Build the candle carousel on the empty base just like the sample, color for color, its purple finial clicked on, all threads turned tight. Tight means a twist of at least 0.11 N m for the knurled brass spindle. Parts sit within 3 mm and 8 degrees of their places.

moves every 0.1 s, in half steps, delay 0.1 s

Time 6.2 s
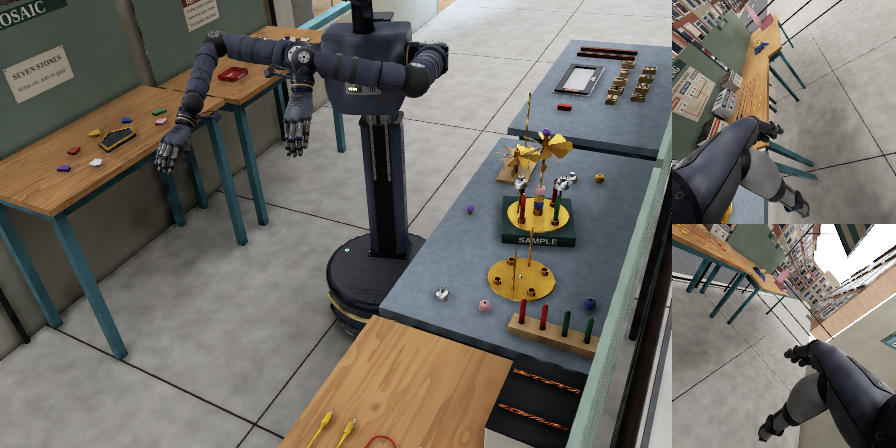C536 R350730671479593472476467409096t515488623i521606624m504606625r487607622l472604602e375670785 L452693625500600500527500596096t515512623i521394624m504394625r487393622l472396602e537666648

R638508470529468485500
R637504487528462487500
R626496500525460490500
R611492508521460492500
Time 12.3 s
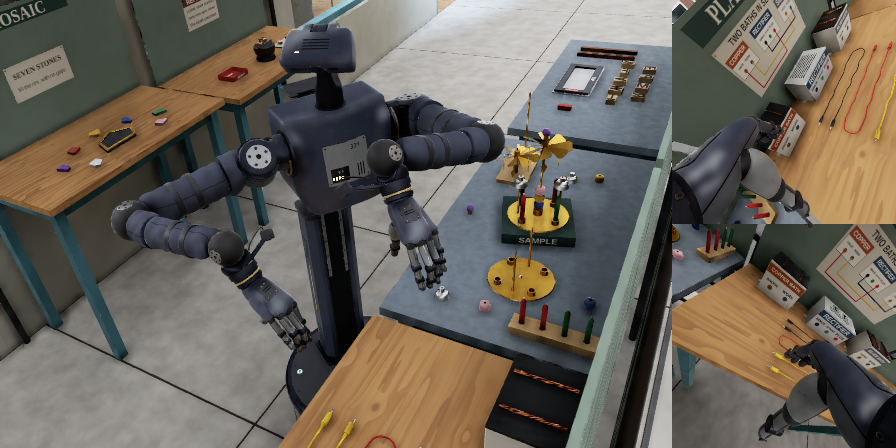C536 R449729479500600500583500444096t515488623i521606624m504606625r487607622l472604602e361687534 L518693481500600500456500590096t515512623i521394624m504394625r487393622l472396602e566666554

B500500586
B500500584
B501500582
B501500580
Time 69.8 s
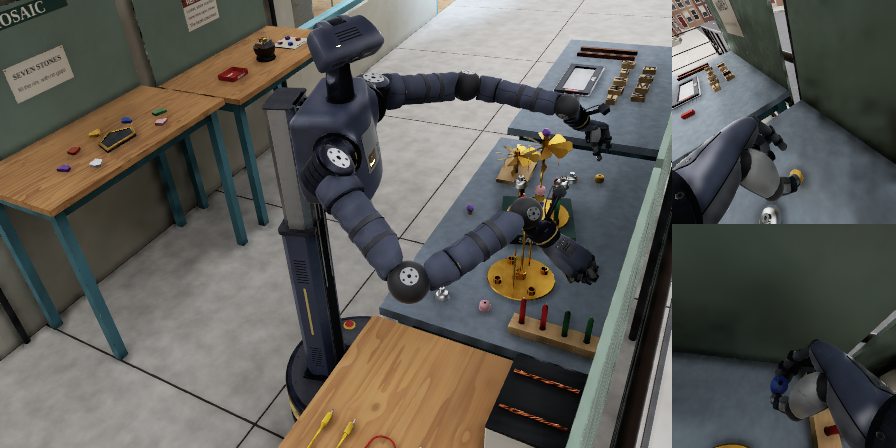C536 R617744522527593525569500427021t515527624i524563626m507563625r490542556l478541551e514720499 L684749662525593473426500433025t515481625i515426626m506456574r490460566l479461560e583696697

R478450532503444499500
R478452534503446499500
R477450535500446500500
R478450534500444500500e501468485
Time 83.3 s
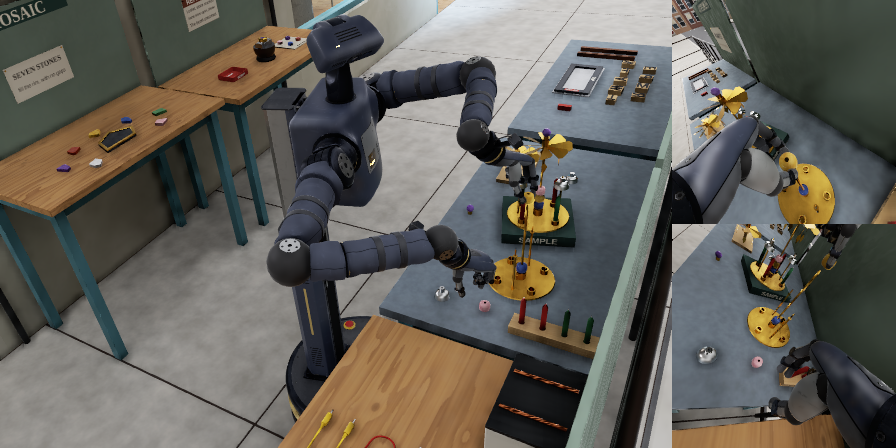C536 R551740512501600500584500555037t515521624i524573626m507573625r490540566l478539560e455683480 L593708554523593471421501439012t516473625i516436626m507455563r490458556l478458551e577660631

hold
hold
hold
L500506500
L499514502
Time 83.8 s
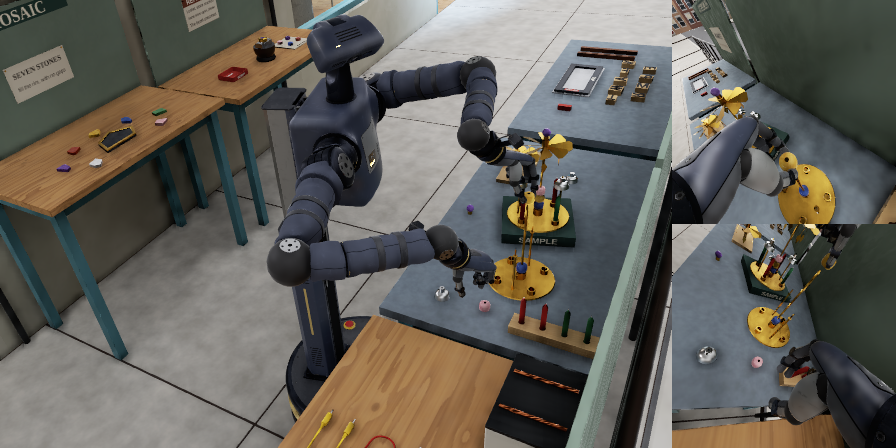C536 R551740512501600500584500555037t515521624i524573626m507573625r490540566l478539560e455683480 L593708555523593471421501439012t516473625i516436626m507455563r490458556l478458551e577660631

L499516502
L499514502
L499514502
L500518500
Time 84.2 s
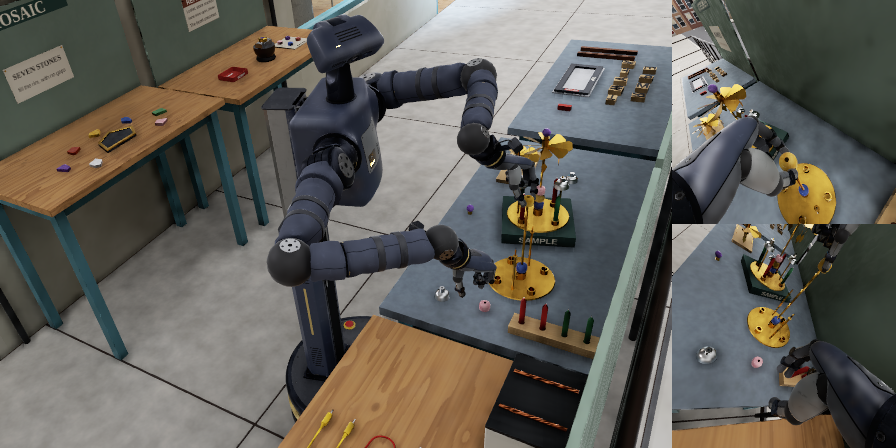C536 R551740512500600500584500555037t515521624i524573626m507573625r490540566l478539560e455683480 L593711555523593471421501439012t516473625i516436626m507455563r490458556l478458551e578662631

L500528500
L500544500
L500566500e508550497
L500582500e511580496
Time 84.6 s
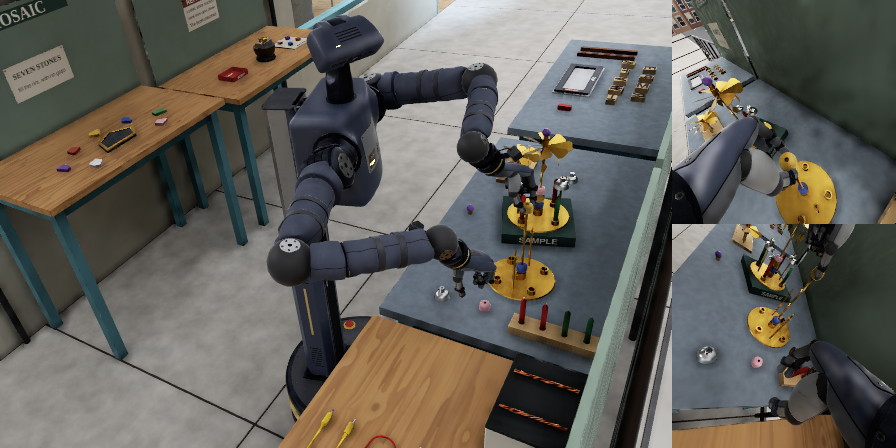C536 R551740512501600500584500555037t515521624i524573626m507573625r490540566l478539560e455683480 L593717555523593471421501439012t516473625i516436626m507455563r490458556l478458551e578665631

L500590500e508592497
Re500502500 L500592500498500499500e502596501
L498592499e496602503
L500588500e491596505
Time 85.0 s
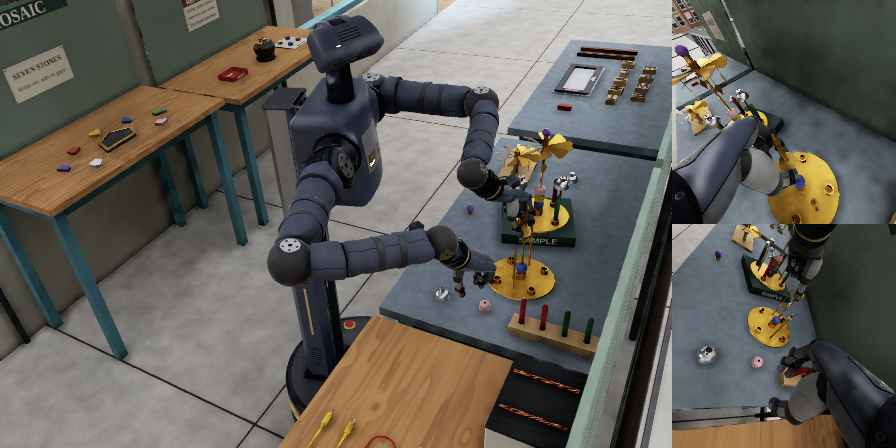C536 R551740512501600500584500555037t515521624i524573626m507573625r490540566l478539560e455683480 L593736555523593471421500439012t516472625i516436626m507455563r490458556l478458551e580684630

L499580502e488576501
L500568500e488562503
L500546500e488550503
L498528499e490534502
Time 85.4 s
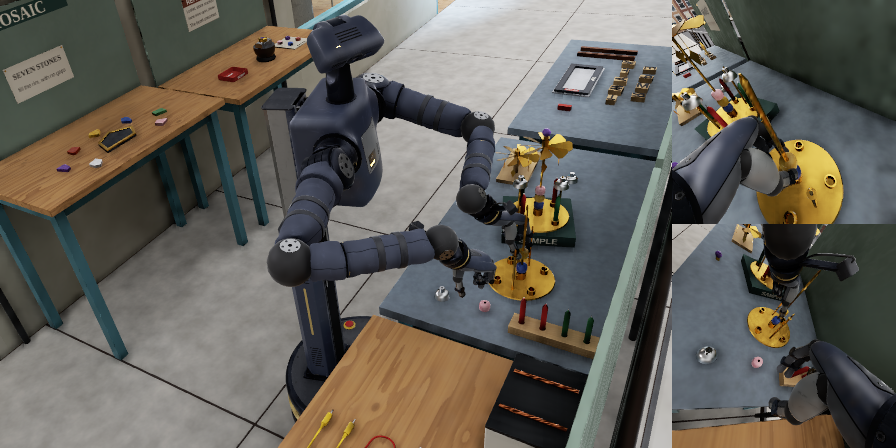C536 R551740512500600500584500555037t515521624i524573626m507573625r490540566l478539560e455683480 L593753555523593471421501439012t516472625i516436626m507455563r490458556l478458551e578701631

L500514500
L500504500
hold
hold
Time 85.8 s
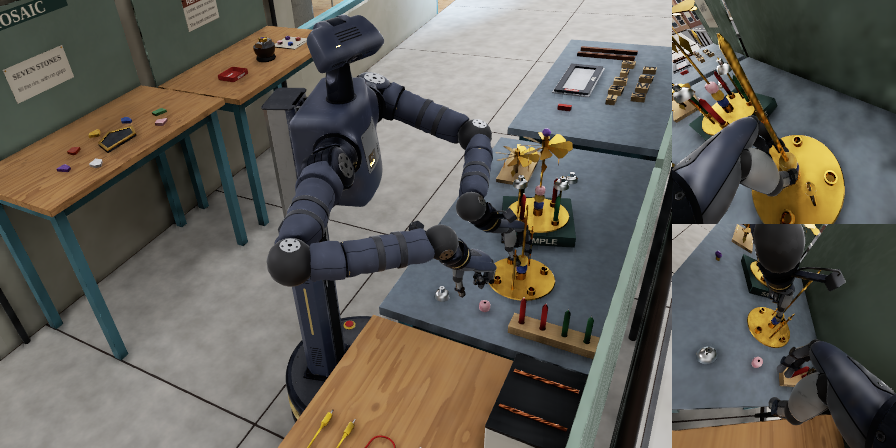C536 R551740512500600500584500555037t515521624i524573626m507573625r490540566l478539560e455683480 L593757555523593470421500439012t516472625i516436626m507455563r490458556l478458551e576706631

hold
R509510509506504505500m499501500 Lt501490498i501509498r500499500
R521520521514508509500 Lt500497499i500503499r500499500
R536536537524514514500 L501500498500502500500t500501500i500499500r500501500
R547546546531518519500e557590505 Lt500502500i500498500r500501500
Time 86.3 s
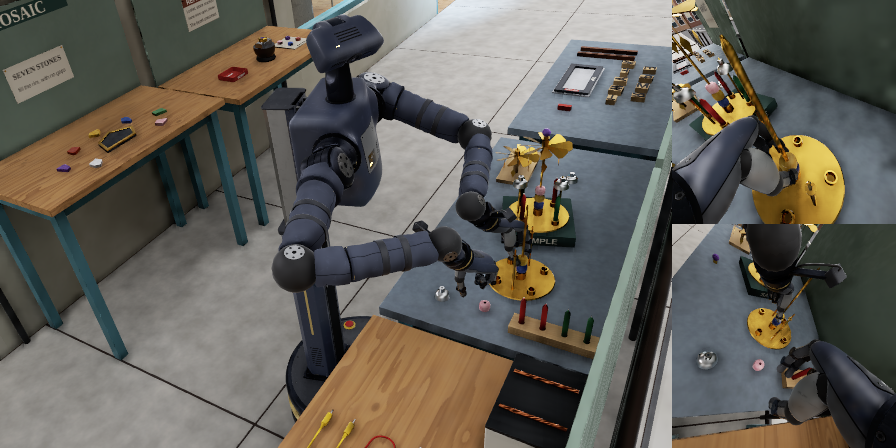C536 R553742514497600505585500553038t515521624i524573626m506573625r490540566l478539560e458689479 L593757555523593470421501439013t516473625i515435626m507455563r490457556l478458551e577706631

R549556552534520518500 L500500500500502500500t500503500i500497500
R546558548533518515500 L500498500500502500500t500504500i500497500
R529556533522512510500 L499488502t500505500i500494500m500501505r500500503l500502504
R512548517511506505500 L499476502m500500506r500501503l500501503
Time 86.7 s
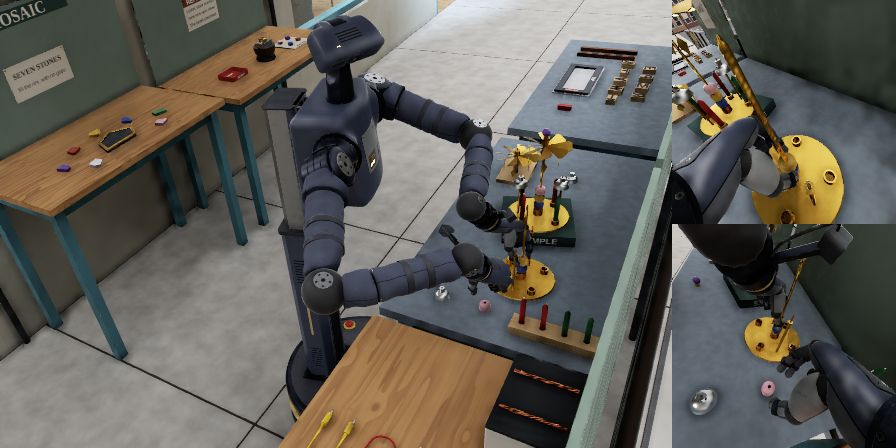C536 R562753525487595530591500540038t515521624i524573626m506574626r490540566l478539560e470707482 L593757554523593470420501441018t515476625i515432626m507455563r490458556l478458551e577706631

R504530506 L497466501m500500506r500501507l501502506
L494466504m500500505l500501503
L486476511501500498500m500501505l500500503
L476488522501502498500r500500502l500500502
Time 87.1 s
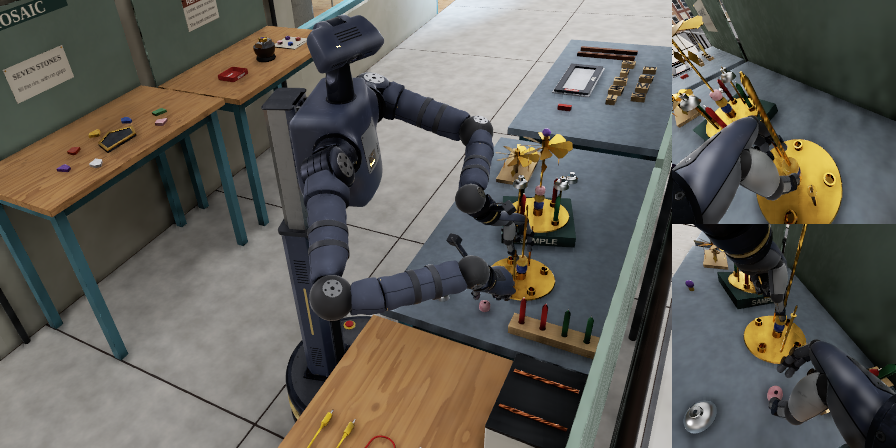C536 R564760528485593535592500538038t515521624i524573626m506574626r490540566l478539560e472712483 L593751555523593470420501441023t515479625i515427626m507455570r490459563l478461556e578703632

L469502547502502496500r500500502
L467510575502504496500e520510556
L476510602501506498500r500500502l501500501e528506582
L488504618501506498500e529502602
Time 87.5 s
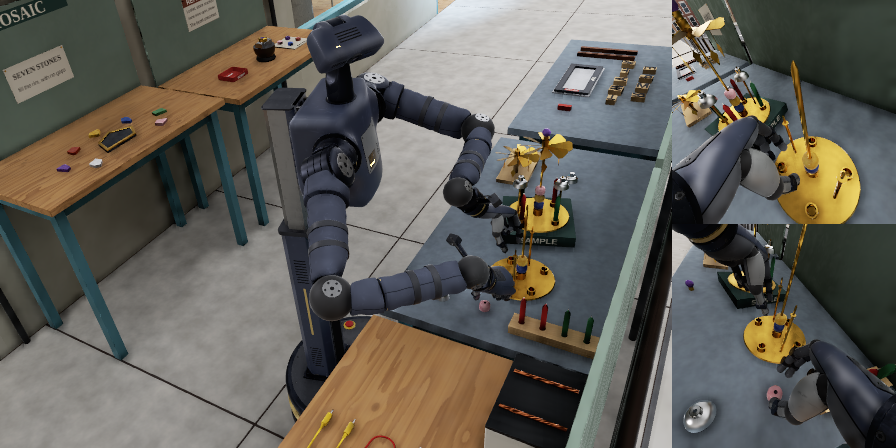C536 R564760528486593535592500538038t515521624i524573626m506574626r490540566l478539560e472712483 L587750564525592470418503442023t515479625i515427626m507456574r490459565l478461558e580704639

L497500624503506499500e526496614
L502500623502508501500e517490619
L506502622502508501500e509486626
L512504621503508499500e500482632
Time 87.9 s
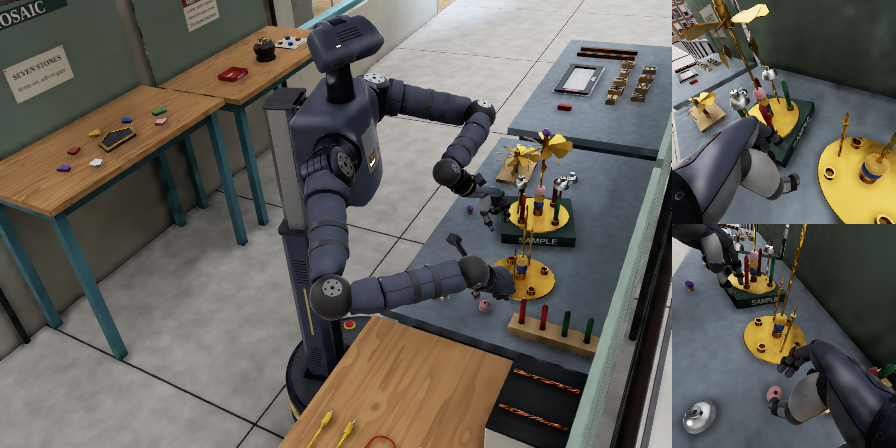C536 R564760528486593535592500538038t515521624i524573626m506574626r490540566l478539560e472712483 L586751590524592469416504447023t515479625i515427626m507456574r490459566l479460559e586704662

L521504620503510499500e485476639
L530506616503512499500e473466646
L544506609504512502500e458462646
L558504602504512502500e443460639
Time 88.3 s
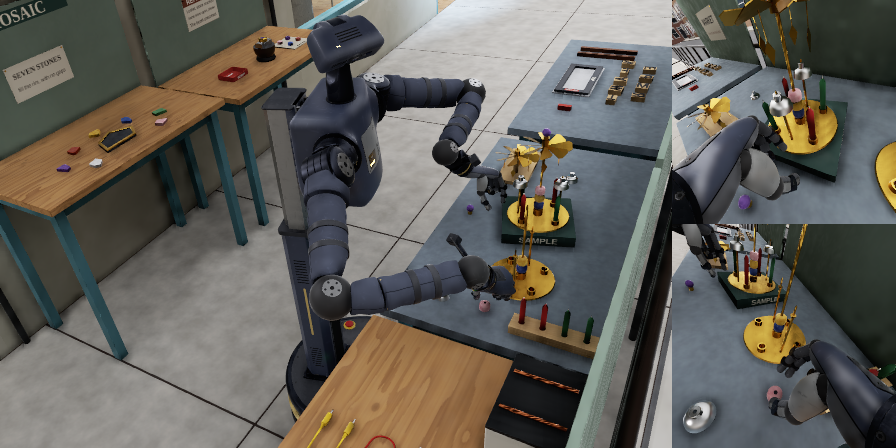C536 R564760528486593535592500538038t515521624i524573626m506574626r490540566l478539560e472712483 L590752615522592469412505453023t515479625i515427626m507456574r490459566l479460559e583698693

L570504595504512502500e435462624
L580504588505514503500e434464604
L588504581505514504500e439466582
L593502575505512504500
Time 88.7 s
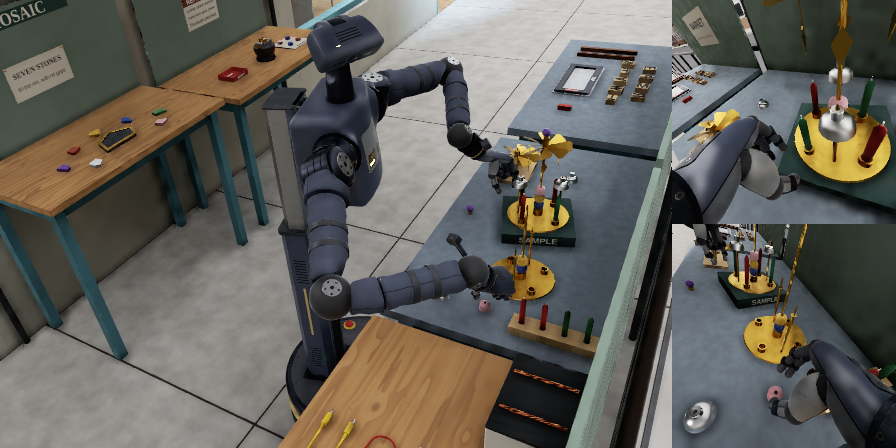C536 R564760528486593535592500538038t515521624i524573626m506574626r490540566l478539560e472712483 L604753636517594470407505462023t515479625i515427626m507456574r490459566l479460559e570690719

L598502568509512504500
L601502563511510505500
L602502557513508506500
L602502550515508505500
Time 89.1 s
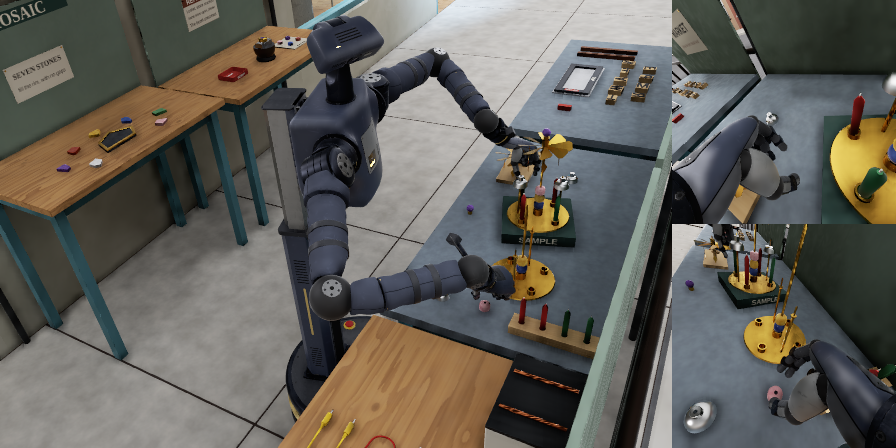C536 R564759528486593535592500538038t515521624i524573626m506574626r490540566l478539560e472712483 L625754651511596474404503471023t515479625i515427626m507456574r490459566l479460559e563686728

L605502545517508506500e533486467
L606502539519506507500e545486452
L605502532522504506500e550490442
L596504525523504507500
